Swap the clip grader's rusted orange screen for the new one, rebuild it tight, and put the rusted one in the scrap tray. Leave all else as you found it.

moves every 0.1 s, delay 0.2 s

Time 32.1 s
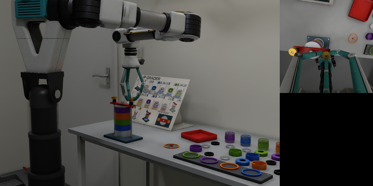C508 R487571680500600500532500405024t500481698i516509699m484509699e541490607

R499498499500506500500t500499500i500499500m500499500
R499498499500523500500i501500500m499500500
R499499499500543500500t500498500i501501500m499501500e501503496
R498499500500558500500t500498500i501502500m498501500
R499499500500565500500t500498500i502502500m498501500
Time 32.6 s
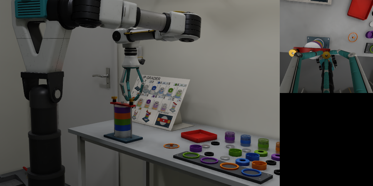C508 R487571680500600500524500403027t500480699i518509699m483510699e541490607

R499499500500567500500t500497500i503502500m497502500
R499499499500568500500t500497500i503502500m497502500e500507496
R499499499500568499500t500497500m497502500
R498498500500568499500i501501500
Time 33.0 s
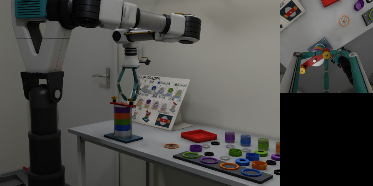C508 R487571680499600500454500411033t500477699i520511699m481511699e541492606

R498499500500567500500t500499501
R498499499500567500500e500506497
R499499499500568500500i501500500
R499499499500568500500
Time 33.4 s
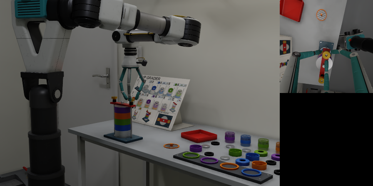C508 R486571680500600500404500471039t500474699i522513699m478513699e541495606

R498499500500568500500
R498499500500568500500
R498499500500568500500e499507497
R498499500500568500500
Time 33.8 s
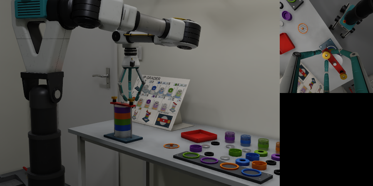C508 R487571679500600500408500540040t500474700i523513699m478513699e540497605

R499499500500567500500
R499499499500567500500
R499499499500568500500e500508495
R498499499500568500500
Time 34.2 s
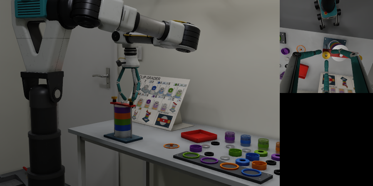C508 R486570680500600500465500594040t500474700i523513699m478513699e539500605

R498499500500568500500
R498499500500568500500
R499499500500568500500e499509496
R499499499500568500500
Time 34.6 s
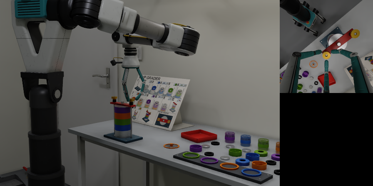C508 R486571680500600500552500586040t500474700i523513699m478513699e539504605

R499498499500567499500
R498499499500564499500
R498498500500545499500
R498499500500524500500
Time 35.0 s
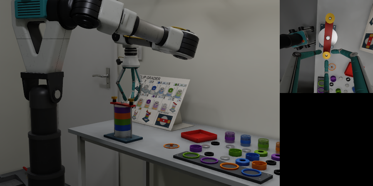C508 R487571679500600500598501522040t500474700i523513699m478513699e538507604

hold
hold
hold
R499499499t500503500i497499500m501499501
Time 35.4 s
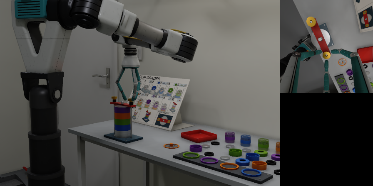C508 R487570680500600500598500482040t500474700i523513699m478513699e537509604

Rt500509500i493496500m506496501
Rt500506500i491495500m509494500
Rt500506500i496498500m505497500
Rt500503499m502499499
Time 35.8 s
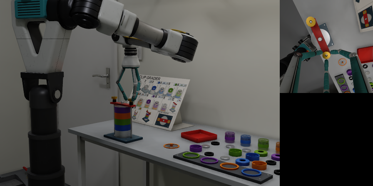C508 R487571680500600500598500482029t500480700i518510700m481511700e537509604

Rt500507497i493496497m506496497
Rt500511496i488493495m512493495
Rt500512496i486491494m514492495
R498499500500497500500
R498498499500478500500e503493498
R498498499500456500500i487492496
R499498499500440500500
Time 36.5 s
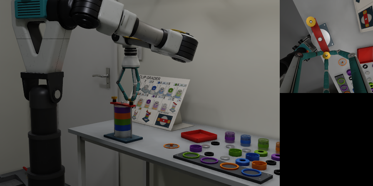C508 R487571680500600500599500483024t500482699i516509699m484509699e537509604

R499499499500434500500
R499498500500433500500
R499498500501433500500i487490495e505487498
R499498500501432500500
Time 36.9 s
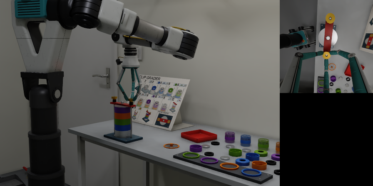C508 R487571680500600500591500541024t500482699i516510699m484509699e538506604

R499498500500432500500
R498498500500432499500
R498498500500432499500
R498498500500432500500
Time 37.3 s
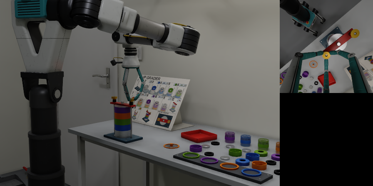C508 R487571680500600500534500594024t500482699i516509699m484509699e539502604

R499498500500432500500e504489498
R499498500500432500500
R498498500500432500500
R498498500500432500500
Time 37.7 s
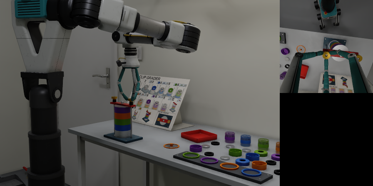C508 R487571680500600500456500590024t500482699i516509699m484509699e540500605

R498498500500432499500
R498498499500432499500t500511497m514494496e503490499
R498498499500432499500
R498498500500433500500
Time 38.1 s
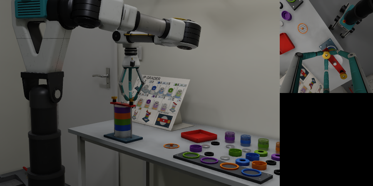C508 R487570680499600500405499531024t500482699i516509699m484509699e540497605

R498499499500433500500
R498498499500432500500
R498498499500432500500e502490499
R498498499500432500500
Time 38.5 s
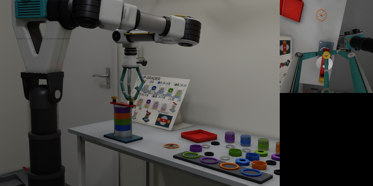C508 R487570680500600500411500453024t500482699i516509699m484509699e541494606

R498498500500432500500
R498499499500432499500
R498498499500436500500
R498498499500454500500
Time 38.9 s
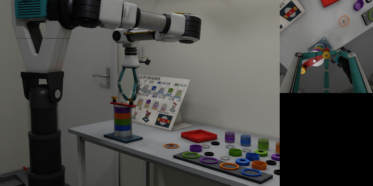C508 R487570680499600500472500404024t500482699i516509699m484509699e541491606

hold
hold
Rm513492495
hold
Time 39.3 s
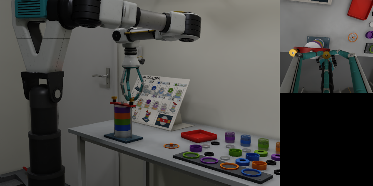C508 R487570680500600500530500405024t500482699i517509699m485509699e541490607

hold
R499499500500501500500t500505499i493496498m506496498
R499499500500506500500t500501500i500500501m500501500
R499499500500523500500t500499500i501500500m499501500e501499498
R499499499500543500500t500498500i501501500m499501500
R499499499500558499500t500498500i501501499m498500500
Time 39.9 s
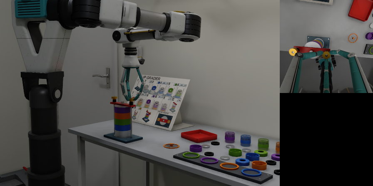C508 R487570680499600500531500405025t500481699i517509699m484509699e541490607

R498499499500564499500t500497500i502502500m498500500
R498499500500567500500t500495500i504503500m495502500
R498498500500567500500
R499499499500568500500e500506496
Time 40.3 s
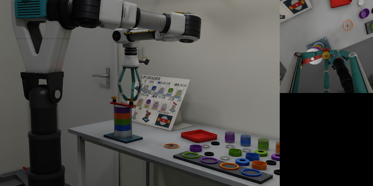C508 R487570679500600500482500402030t500479699i519510699m482511700e541491606

R499498500500568500500
R499499500500568500500
R499499500500568500500
R499499499500568500500
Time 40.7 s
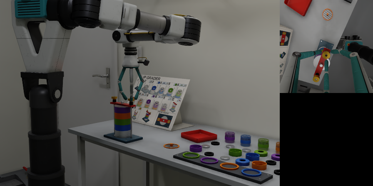C508 R487570680499600500412500453039t500474700i523513700m478513700e541494606

R498499499500568500500e500506497
R498499499500567500500
R498499500500567500500
R498499500500568500500
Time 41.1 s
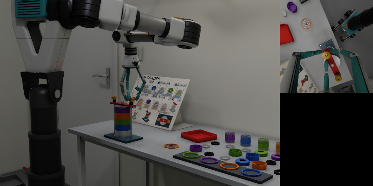C508 R487570680499600500405499531039t500474700i523513700m477513700e540497605

R498499500500568500500
R499499500500568500500e499507497
R499499499500568500500
R499499499500568500500
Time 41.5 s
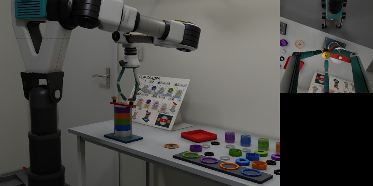C508 R486570680500600501456499590039t500474700i523513700m477513700e540500605

R498499499500568500500
R498499500500567500500e498508498
R499499500500567500500
R499499500500568500500
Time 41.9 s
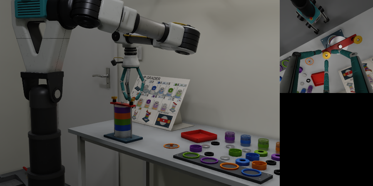C508 R487570680500600500524500597039t500474700i523513700m477513700e539503605

R498499499500568500500
R499498499500568500500e498509497
R498499499500564500500
R499498500500546500500
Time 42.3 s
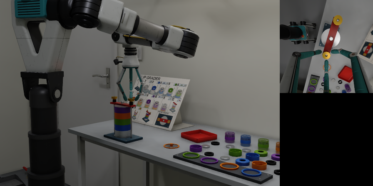C508 R487570680500600500591500541039t500474700i523513700m477513700e538506604

hold
hold
R498499500
hold
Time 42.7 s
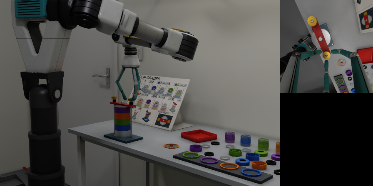C508 R487570680500600500599500483039t500474700i523513700m477513700e537508604

hold
Rt500506500i495497500m505497500
Rt500511500i491495500m509494500
Rt500504499i494497498m506496498
Rt500501500i498500500m501499500
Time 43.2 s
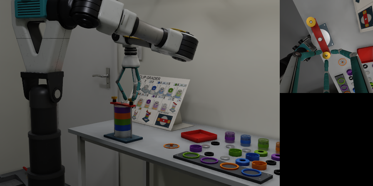C508 R487570680500600500598500482037t500475699i522512700m478513700e537508604

Rt500504498i495497498m505497498
Rt500509498i489494497m511494497
Rt500512497i485491495m515491495
hold
R498498499500488499500t500511497
R498498499500467499500i486492495
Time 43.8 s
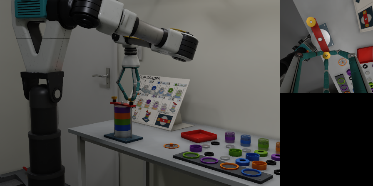C508 R487570680500600500598500482025t500482699i516509699m484509699e537508604

R498498499500447500500
R499499499500437500500e505488498
R499499499500433500500
R499498499500433500500m515493495
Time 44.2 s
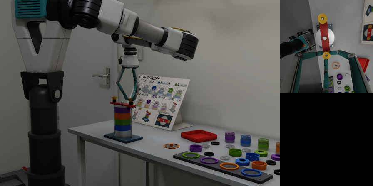C508 R486570680500600500599500513024t500482699i516510699m483509699e537507605

R499498499500432500500
R499498500500432500500
R499498500500432500500e504488499
R499498500500432500500
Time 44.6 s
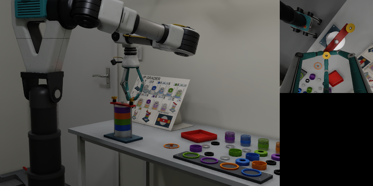C508 R487570680500600500552500585024t500482699i516510699m484509699e539504605

R499498500500432500500
R498499500500432500500
R498498500500432500500
R498498500500432500500e503490499
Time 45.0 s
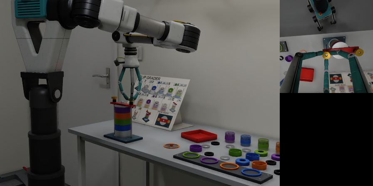C508 R487570680500600500475500597024t500482699i516510699m484509699e540500605

R498498500500432500500
R498498500500432500500
R498499500500432500500
R498498500500432500500
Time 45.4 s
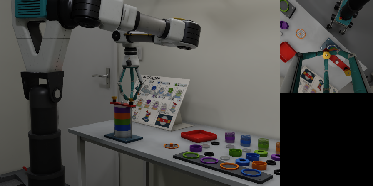C508 R487570680499600500413500549024t500482699i516509699m484509699e540497605

R498498500501432500500e503490498
R498498499501433500500
R498498499501432499500
R498498499500432499500
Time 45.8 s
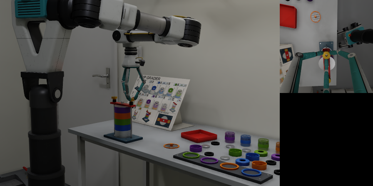C508 R487570680499600500404499471024t500482699i516509699m484509699e541495606

R498498500500432499500
R498498500500432500500
R498498499500432500500e502491499
R498498499500432500500
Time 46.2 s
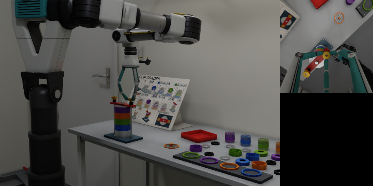C508 R487570680500600500454500411024t500482699i516510699m484509699e541492606

R499498499500445500500
R499497499500466500500
R499497499
hold
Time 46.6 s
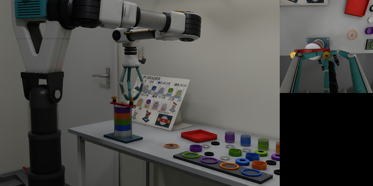C508 R486570680500600500519500402024t500482699i516509699m484510699e541489607

hold
R498498500
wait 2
R499490500
R499481499
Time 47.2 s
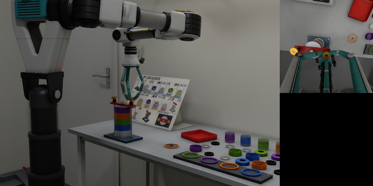C508 R486569680500600500532500405024t500482699i516509699m484510699e541489607

R502470496500502500500
R504466493500507500500
R507473491500525500500
R508484491500545500500e506493485
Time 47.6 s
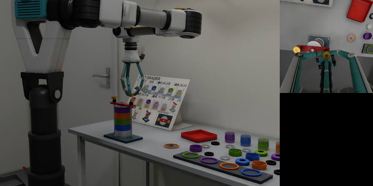C508 R487563679499600500530500405024t500482699i516509699m484510699e542487606

R510494489499559500500e506498483
R512497487499565500500e506499481
R514499484499566500500e507499477
R515499483500567499500
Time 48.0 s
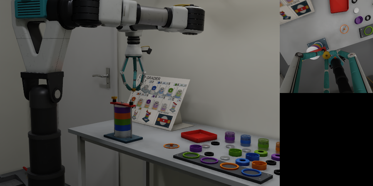C508 R491558676499600500480500402024t500482699i516509699m484510699e544484602

R515499483500567499500
R515499484500567499500t500510497i485493495m514491495
R515500485500567500500
R514500485500567500500
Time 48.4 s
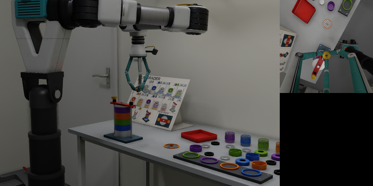C508 R496558670500600500416500446024t500482699i516509699m484510699e546484595

R513502485500567500500e504501476
R512505486500566500500e504500476
R511509487500564500500e503502478
R511515488500558500500e502504480
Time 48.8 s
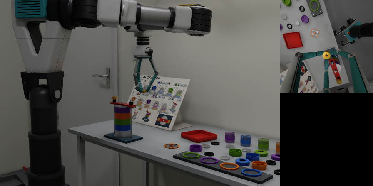C508 R502558665500600500402500522024t500482699i516510699m484509699e547485587

R509524490499540500500e501509484
R506534492500521500500
R502541496
R500544497
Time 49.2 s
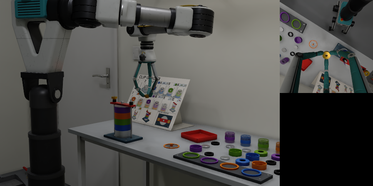C508 R506565661500600500433500574024t500482699i516510699m484509699e548486581

R499545499
R498545500
R498545500
R498544500
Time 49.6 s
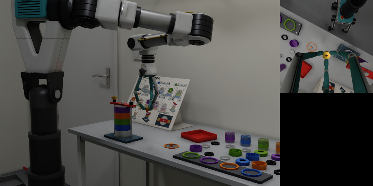C508 R506580661500600500435500576024t500482699i516510699m484509699e547492580

R499544499e496516502
R499544499e496515502
R498544499
R499544500
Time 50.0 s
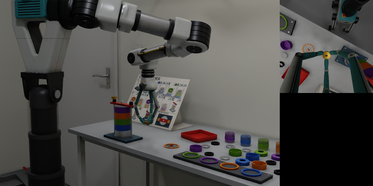C508 R506596661500600500435500576024t500482699i516510699m484509699e545499581

R498542500
R498538499
R498529499
R499519499
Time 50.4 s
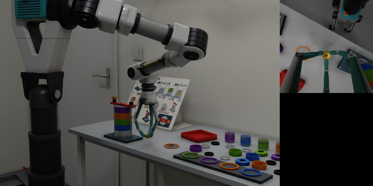C508 R506611661500600500435500576024t500482699i516510699m484509699e543505584

R499509500
R499503500
hold
hold
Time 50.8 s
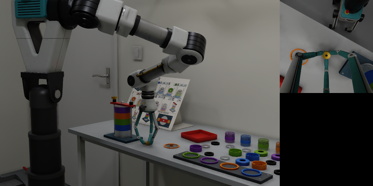C508 R506618661500600500435500576024t500482699i516510699m484509699e542509584

R499500499500499500500t500505499i493496498m508496498
R499500499500498500500t500499500i500500501m500500501
R499499499500497500500i501500500m499500500
R499498500500497500500t500498500i501501500m499501500
R499491500500500500500t500498500i502501499m498501499
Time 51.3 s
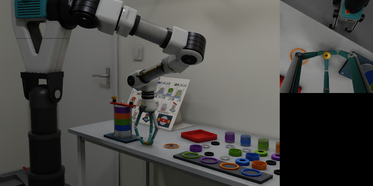C508 R506618661500600500434500575027t500481699i517510700m483510700e542509584

R499483500500503500500t500497500i502501500
R499471500t500493500i506504500m494503500
R499463500500503500500i506503500
R497456501500508500500t500496500e507480495
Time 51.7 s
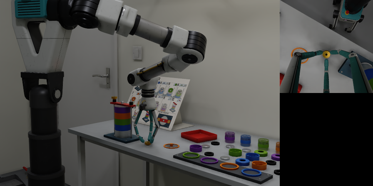C508 R506616661500600500434499575031t500478699i519511699m481511699e542509584

R496451502500516500500m498501500
R493443505499530500500t500499500
R491435507499543500500
R489428509499552500500
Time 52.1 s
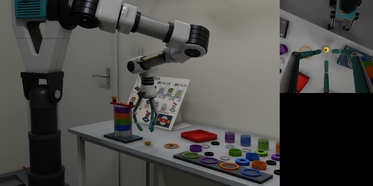C508 R506600661500600501444499583043t500472699i525514699m476514700e544503582

R489426510500557500500e504478507
R488430510500560500500e503478510
R487438512500561500500e501482515
R479450519499554500500e498486527
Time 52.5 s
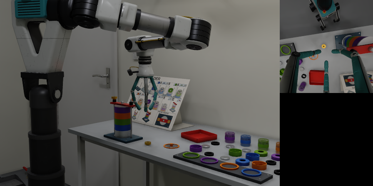C508 R503577665500600501501499600044t500472699i525514699m475514700e546497584

R470462528499546500500e493493540
R463476536500544500500e488499549
R458488541500546500500
R453496545500552500500
